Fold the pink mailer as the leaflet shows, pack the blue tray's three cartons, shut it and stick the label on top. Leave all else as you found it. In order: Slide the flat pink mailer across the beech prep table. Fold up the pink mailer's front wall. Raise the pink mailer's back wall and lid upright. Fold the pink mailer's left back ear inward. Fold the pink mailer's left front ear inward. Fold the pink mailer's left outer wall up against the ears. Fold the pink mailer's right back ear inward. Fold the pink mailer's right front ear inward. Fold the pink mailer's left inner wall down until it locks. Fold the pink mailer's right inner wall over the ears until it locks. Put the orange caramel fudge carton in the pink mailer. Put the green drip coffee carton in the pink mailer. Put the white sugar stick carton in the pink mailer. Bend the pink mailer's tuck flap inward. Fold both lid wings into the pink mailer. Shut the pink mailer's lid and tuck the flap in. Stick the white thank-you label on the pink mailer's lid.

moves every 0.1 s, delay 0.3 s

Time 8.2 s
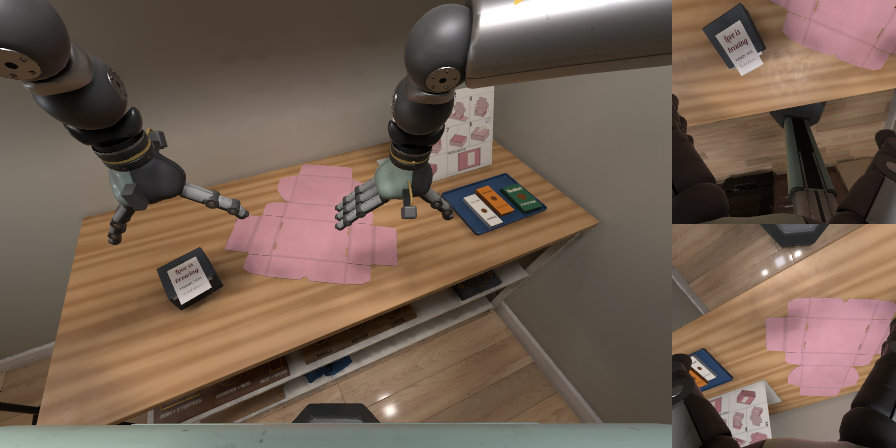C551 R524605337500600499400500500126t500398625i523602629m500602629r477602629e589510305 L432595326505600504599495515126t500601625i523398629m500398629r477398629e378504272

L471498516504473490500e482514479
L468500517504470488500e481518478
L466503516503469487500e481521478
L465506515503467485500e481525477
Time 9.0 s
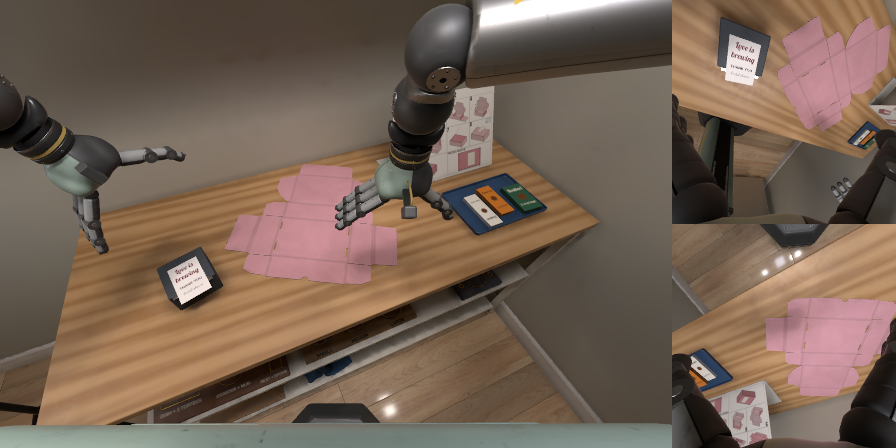C551 R524605337500600499400500500126t500398625i523602629m500602629r477602629e589510305 L408595341525594525552465578126t500601625i523398629m500398629r477398629e362517253

L474532513497466478500e489544489
L481537514496466477500e492547493
L489540514495469476500e494547496
L497544514493471476500
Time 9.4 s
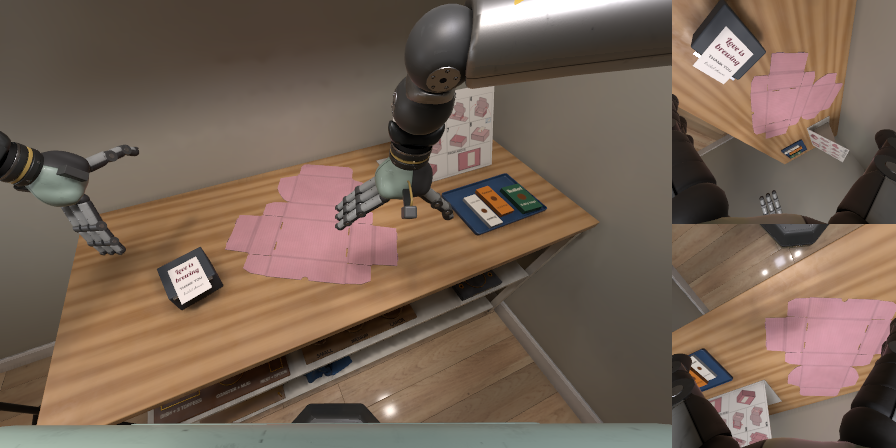C551 R525605337500600499400500500126t500398625i523602629m500602629r477602629e589510306 L393603348534585540495459591126t500601625i523398629m500398629r477398629e355534244

L506545515492474477500e501547509
L514544515491478479500e504546515
L521538517491483482500e507540521
L527534518490487484500e510536525
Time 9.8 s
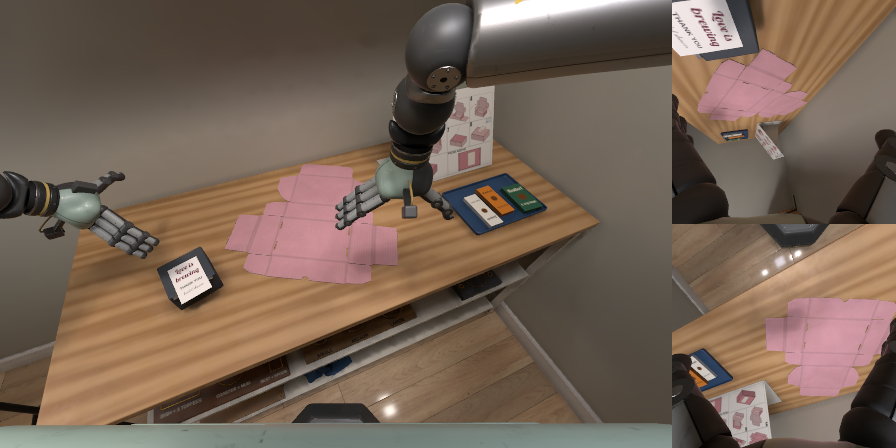C551 R525605337500600499400500500126t500398625i523602629m500602629r477602629e589510306 L387620356542574552442478578126t500601625i523398629m500398629r477398629e353553243

L531529519491489486500e511529527
L534525519491491489500e512523529
L536521519491493491500e514519532
L537517520492495492500e515514534
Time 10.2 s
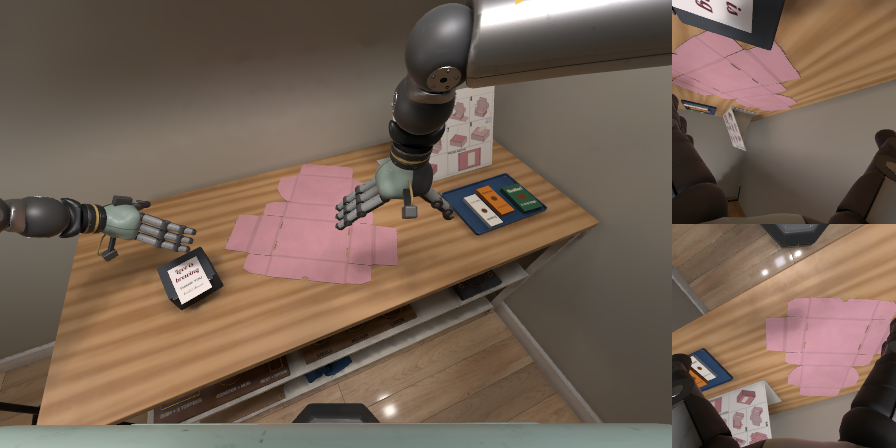C551 R525605337500600499400500500126t500398625i523602629m500602629r477602629e589510305 L395638363549569554421509560126t500601625i523398629m500398629r477398629e356571250

L537514520492496494500e516509535
L535510520492496496500e517505535
L534508519493496497500e517501535
L531506519494497498500e518499535
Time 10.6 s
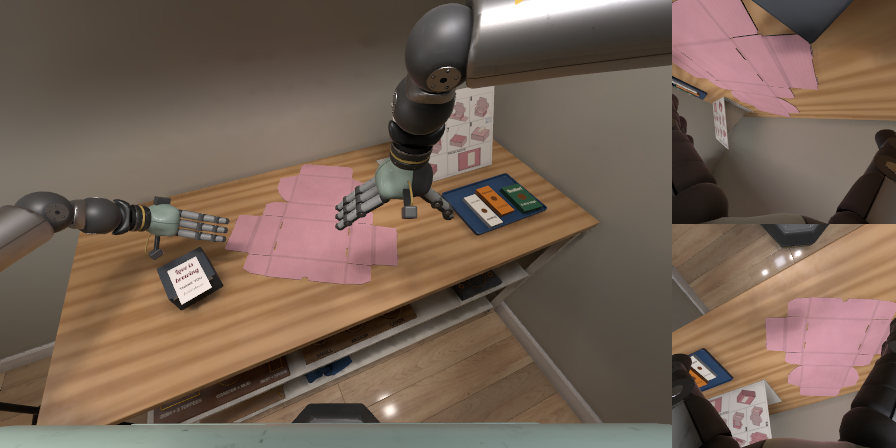C551 R525605337500600499400500500126t500398625i523602629m500602629r477602629e589510305 L410649372554568550418529549126t500601625i523398629m500398629r477398629e361579263

L528502519494498500500e519496534
L525499519495497502500e519492534
L522498518496497503500e518488530
L518496517497498503500e517486527
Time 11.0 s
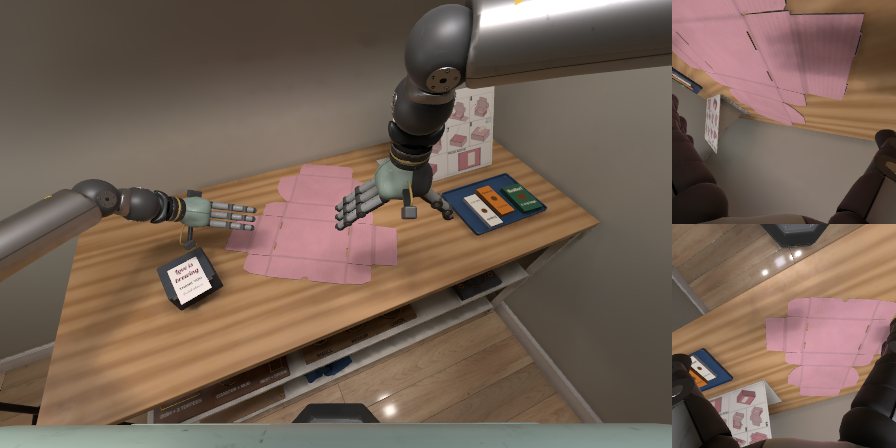C551 R525605337500600499400500500126t500398625i523602629m500602629r477602629e589510305 L424653381555570545417539540126t500601625i523398629m500398629r477398629e368579277

L514494516497498503500e517486525
L510493516498497504500e516487522
L508492515499497505500e515485519
L506491513499498504500e515486519
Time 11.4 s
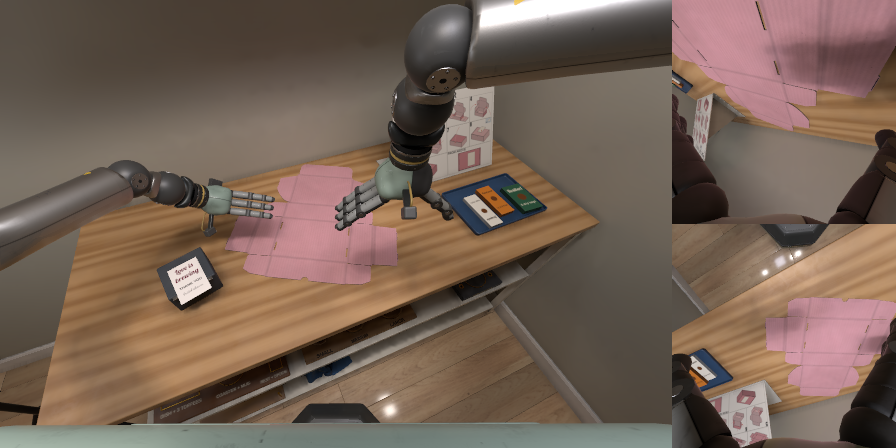C551 R524605336500600499400500500126t500398625i523602629m500602629r477602629e589510305 L433653390552574542415539535126t500601625i523398629m500398629r477398629e375575289

L503491512500498504500e513488516
L502492510500498504500e512490514
L502492509500498503500e511491512
L501493507500498502500e509493509
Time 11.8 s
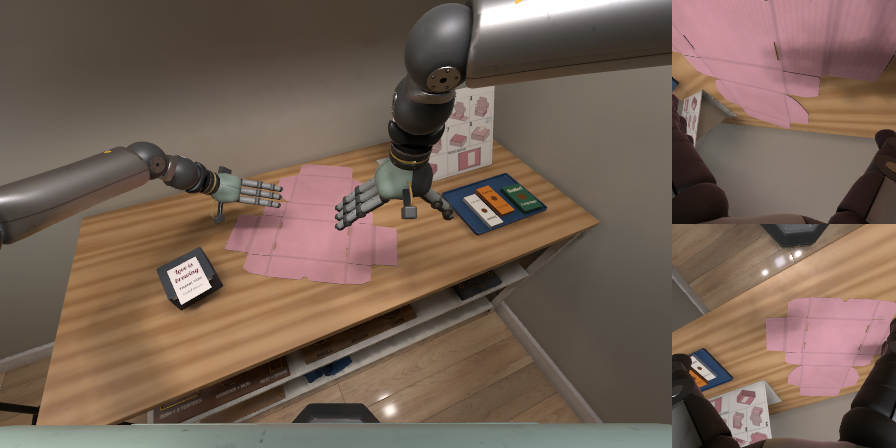C551 R524605336500600499400500500126t500398625i523602629m500602629r477602629e589510305 L437650397546578542412535531126t500601625i523398629m500398629r477398629e380568297

L501495504500499502500e507495505
L500496502e506497506
hold
hold
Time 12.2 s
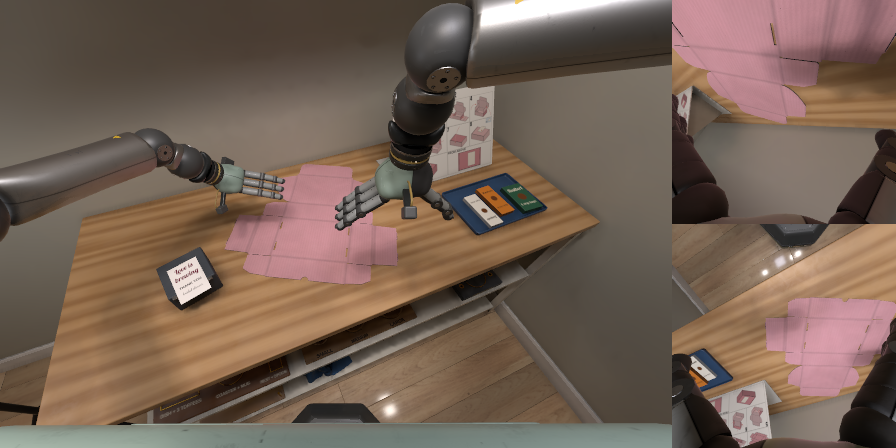C551 R524605336500600499400500500126t500398625i523602629m500602629r477602629e589510305 L437647401541580543409531528126t500601625i523398629m500398629r477398629e384564301

L501499499
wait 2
L502498498
hold
L501498498
hold
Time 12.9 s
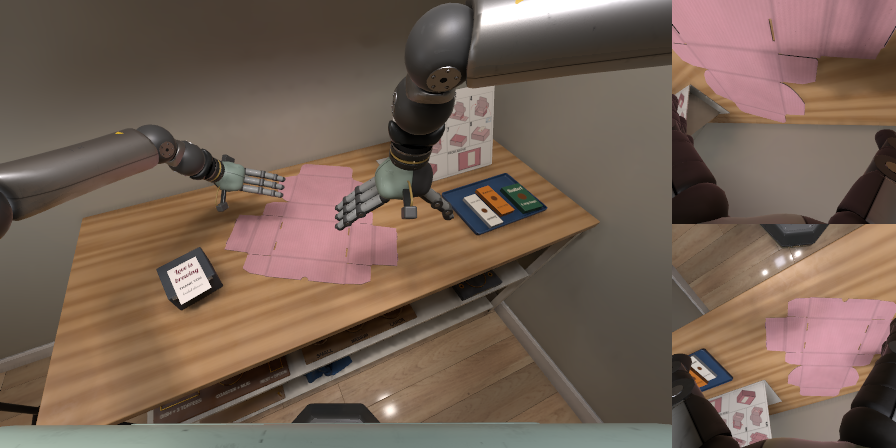C551 R524605336500600499400500500126t500398625i523602629m500602629r477602629e589510305 L437646402540581543409530528126t500601625i523398629m500398629r477398629e384563302

hold
R500505505502500501500t500502502i500498501m500498501r500498501 Lt500499501i500502501m500502501r500502501
R500512513504500502500t500506506i500493504m500493504r500493504 L501500499t500496505i500506504m500506504r500506504
R499521523507500503500t500509508i500490505m500490505r500490505 L501501499t500492507i500509505m500509505r500509505
R498528532510501505500t500511509i500489506m500489506r500489506 L501502499t500489509i500511507m500511507r500511507
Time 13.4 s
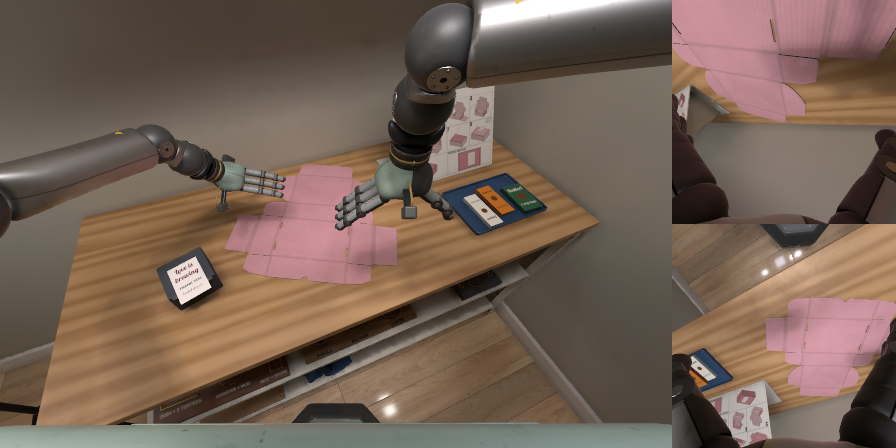C551 R524605336500600499400500500126t500398625i523602629m500602629r477602629e589510305 L437646402540581543409530528126t500601625i523398629m500398629r477398629e384563302

R498532536512501505500t500512509i500489507m500489507r500489507e502522511 L500503499t500488510i500511508m500511508r500511508
R499532536512500505500t500513509i500489508m500489508r500489508e501522510 L501504499t500490508i500511508m500511508r500511508
R498532536512500505500t500512509i500489508m500489508r500489508e501524510 L501504499501500500500t500490507i500511507m500511507r500511507
R498532537512501506500t500511507i500489507m500489507r500489507e501527510 L501505499t500489507i500511507m500511507r500511507
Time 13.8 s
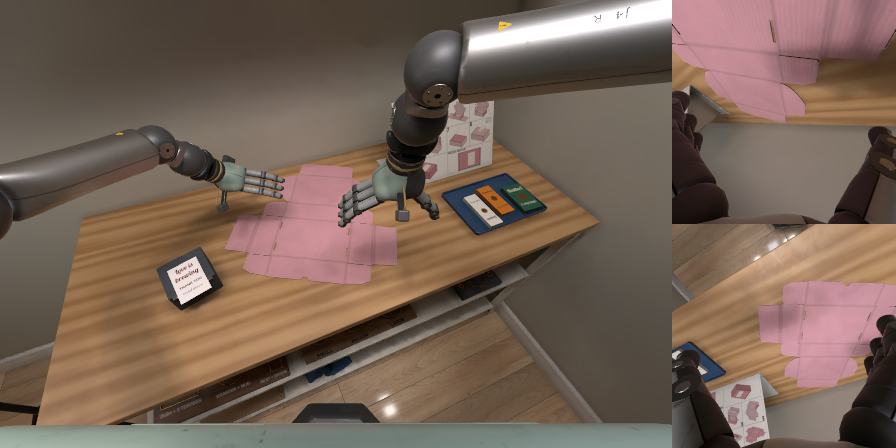C551 R523614346495600508400495500126t500405632i523592635m500592635r477592635e590516308 L437647402540581543409530528126t500595631i523407634m500407634r477407634e384563302

R498532537512501506500t500512505i500488505m500488505r500488505 L501505500t500488507i500511505m500511505r500511505
R498533537512500506500t500512503i500488503m500488503r500488503 L501507500t500489505i500512503m500512503r500512503
R498533537512500505500t500509501i500489501m500489501r500489501 L501508500t500489502i500512501m500512501r500512501
R498533537512501505500t500503500i500494500m500494500r500494500 L501508501t500492501i500510500m500510500r500510500
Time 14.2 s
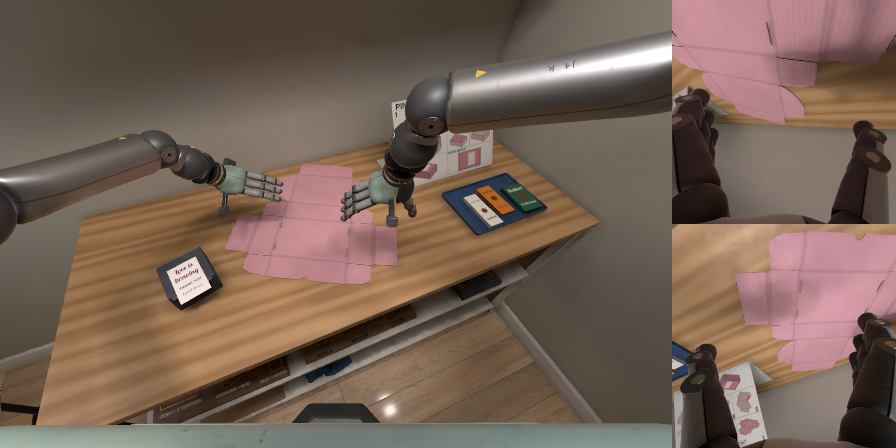C551 R522628363488596525401488500126t500418642i523580644m500580644r477580644e590525312 L437649402540580544409530528126t500584640i523420643m500420643r477420643e385564302

R497533536512500505500i500495500m500495500r500495500 L500508501t500496500i500509500m500509500r500509500
R498534535511500505500t500501500e496541507 L500509501t500497500i500510500m500510500r500510500
R499536531509500504500t500504500e494541505 L501509501t500494500i500511500m500511500r500511500
R501538527506500503500t500505500 L501509502500499501500t500491500i500511500m500511500r500511500
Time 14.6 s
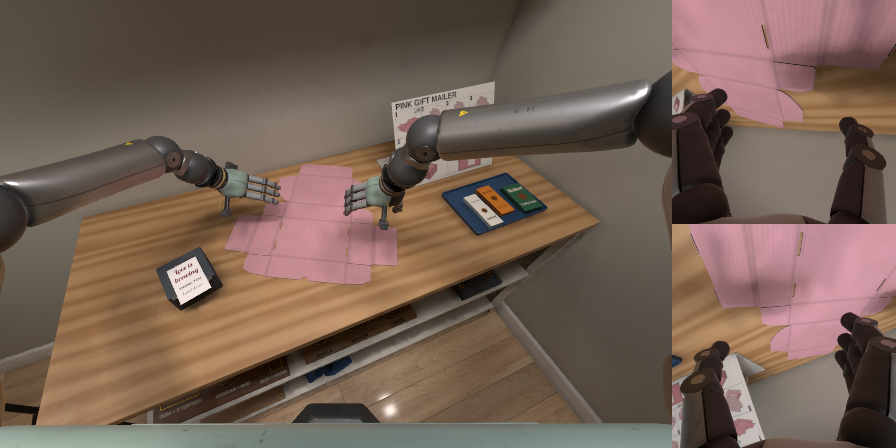C551 R520642380481590540402480498118t500430645i523566647m500566647r477566647e589539316 L437653403540581544409530528118t500571645i523435647m500435647r477435647e386566303

R501531519504500502500t500502501i500499500m500499500r500499500 L501509502t500489500i500511500m500511500r500511500
R500521511t500505502i500497501m500497501r500497501 L501508502t500489500i500505500m500505500r500505500
R500510504t500503500i500501500m500501500r500501500 L501507501t500490499i500505500m500505500r500505500
Rt500504500i500499500m500499500r500499500 L501506501t500490499i500504500m500504500r500504500
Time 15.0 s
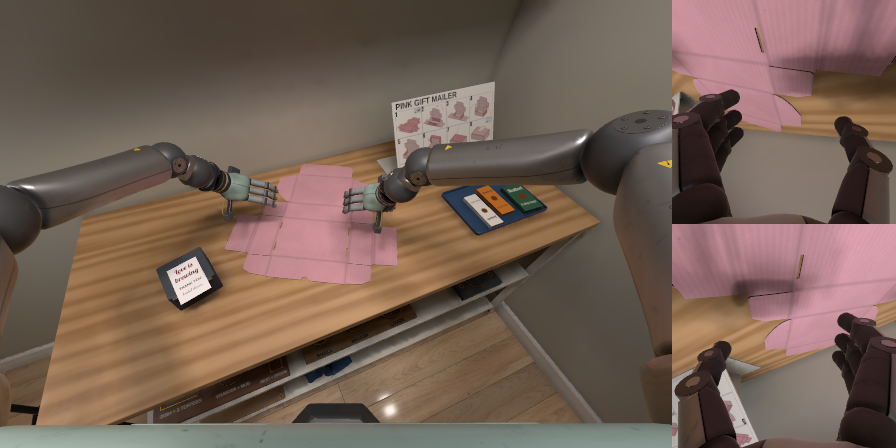C551 R520658394477583550403476496113t500432645i523563647m500563647r477563647e587555318 L437657404539581544409530528100t500565645i523448646m500448646r477448646e388569304

Rt500500499i500501499m500501499r500501499 L501506501t500489500
R501499499i500501500m500501500r500501500 L500505502t500498500i500503500m500503500r500503500
Ri500501500m500501500r500501500 L501504501t500491500i500507500m500507500r500507500
L501503501t500499500i500501500m500501500r500501500
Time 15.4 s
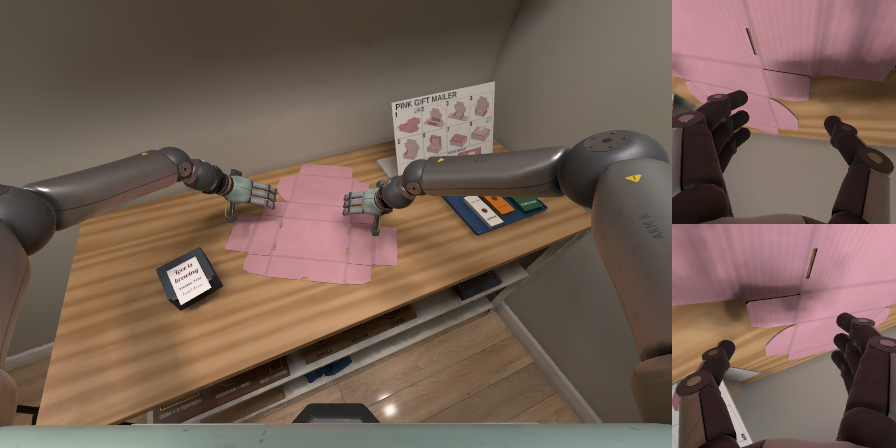C551 R520664397476582552403475495109t500436646i523562647m500562647r477562647e585560319 L437661405539581544408529527081t500553645i523455646m500455646r477455646e391571305

L501502500t500497500i500499500m500499500r500499500
L500502500t500499500
hold
L501500499
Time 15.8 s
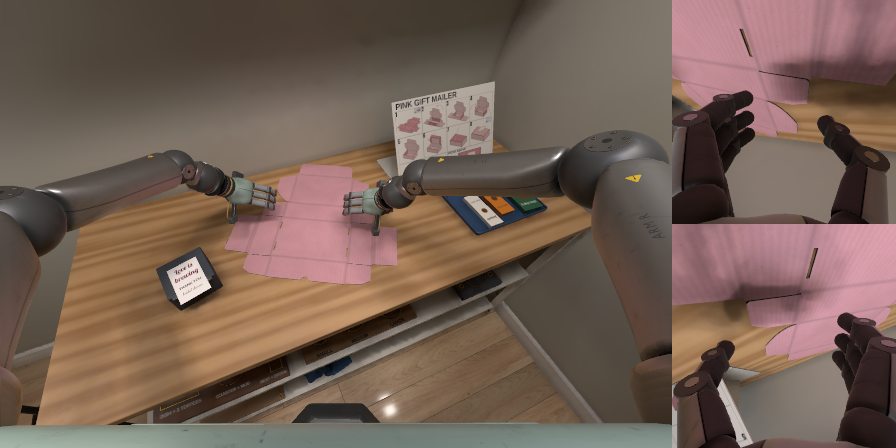C551 R520664397476582552403475495110t500435645i523563647m500563647r477563647e585560319 L437664406539581544408529527069t500546645i523460647m500460647r477460647e393572306

hold
hold
hold
hold
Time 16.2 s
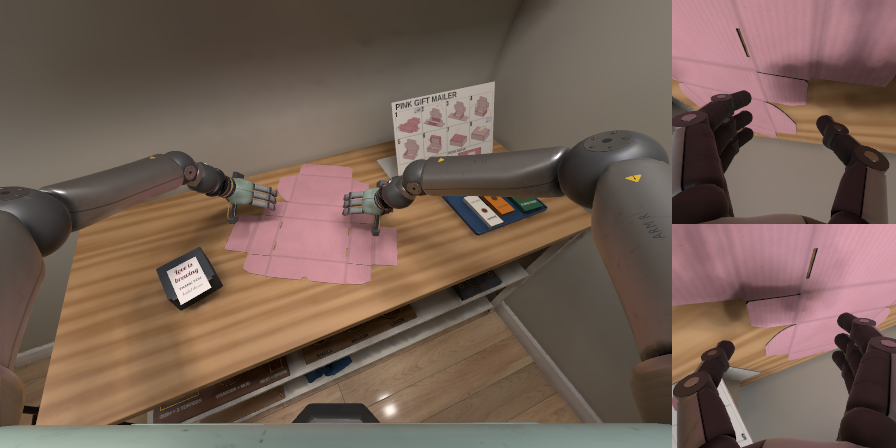C551 R520664397476582552403475495110t500435645i523563647m500563647r477563647e585560319 L437665406539581544408529527070t500545645i523458646m500458646r477458646e393573306

L500499499
R501498498
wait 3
R499507497 L500506498
R499515495499500500500 L500514497
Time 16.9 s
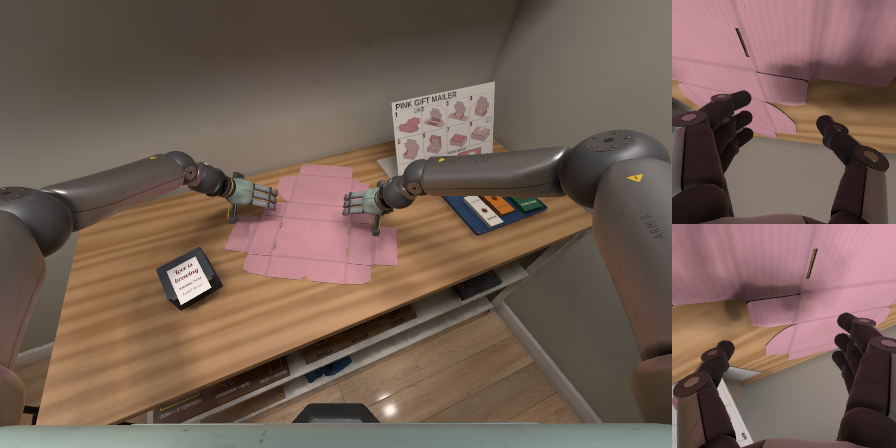C551 R520664397476582552403475495110t500435645i523563647m500563647r477563647e585559319 L437665407539581544408529527070t500545645i523458646m500458646r477458646e394573306

R499520494 L500519496
R499519495499500500500 L499518497
R499515493498500500500e492509501 L499514494499500500500
R499508492e493504502 L500507492
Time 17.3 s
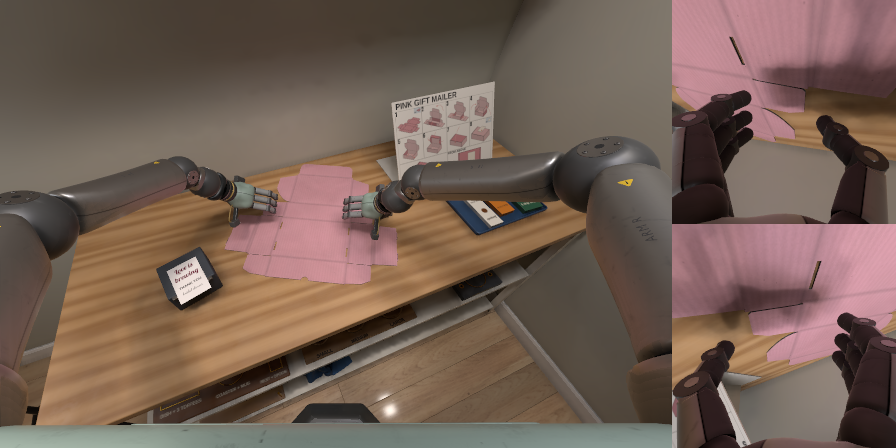C551 R519668396476583551403475495110t500435645i523563647m500563647r477563647e584562319 L437669406539581544408529527070t500545645i523458646m500458646r477458646e395575307

R499503492499501500500 L500505491498500501500
R500501492498501499500 L500504490497499501500
R501501494497500500500 L502504488497498501500
R503501495497499500500 L504504485496498501500
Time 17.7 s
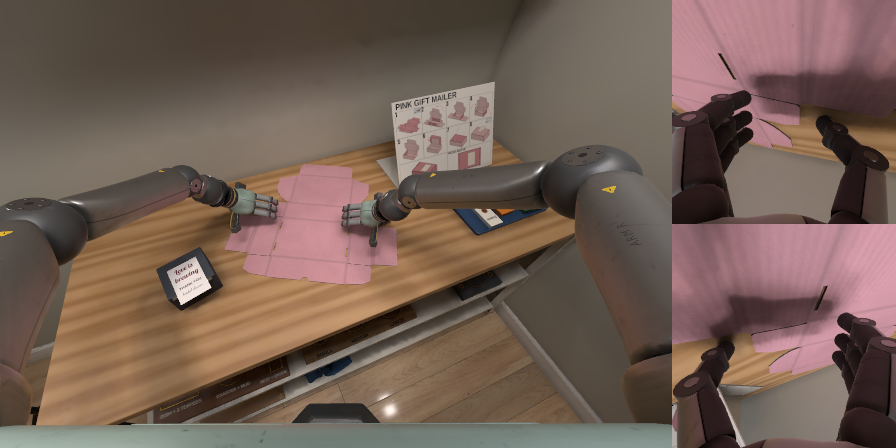C551 R519674393476583550403475496110t500435645i523563647m500563647r477563647e582565319 L437673405539581544408529527069t500544645i523458646m500458646r477458646e396578307

R506501492496498499500 L508504476494496501500
R508501489495497499500e506502498 L511504468492494501500e492495496
R511501486493496499500e510504496 L513504463490493502500
R513501483491495499500e509501497 L514504460489492502500
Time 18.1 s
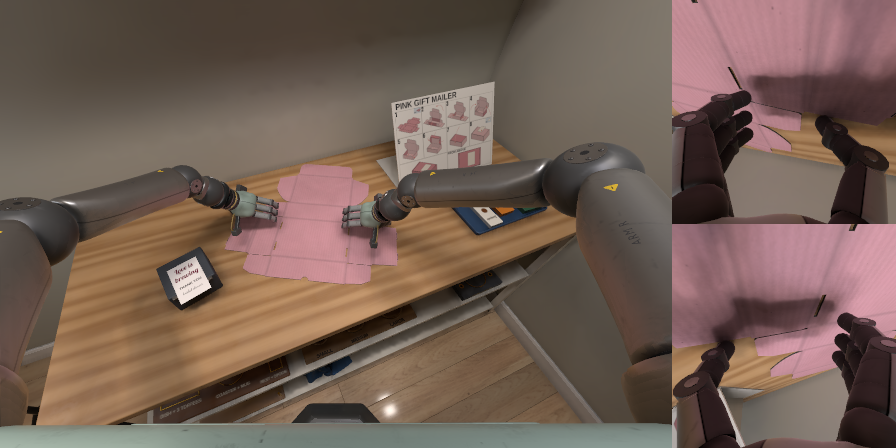C551 R519674391477586546403476496110t500436645i523563647m500563647r477563647e582564319 L438673401536583542407528524069t500544645i523458646m500458646r477458646e394577306

R515501482491495498500 L515504459490492502500
R515501481492494498500 L514504460491492501500
R515501480493494499500 L514504460493492501500
R514501479494494499500 L514504459494493500500t500501500
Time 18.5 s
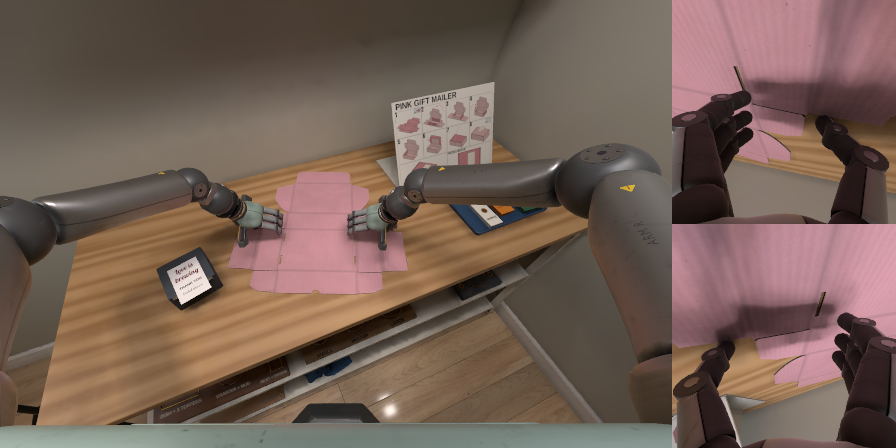C551 R523674385477590536403478492110t500436645i523563647m500563647r477563647e586564318 L443674387528589535404526511069t500544645i523458646m500458646r477458646e389574304

R514501478496494499500 L515503459496493499500
R514501478497493500500 L514503460497493499500
R513501478498493500500e519504490 L514503460498493499500t500502501e494504493
R513501478499493500500 L514503460498493499500e496503495
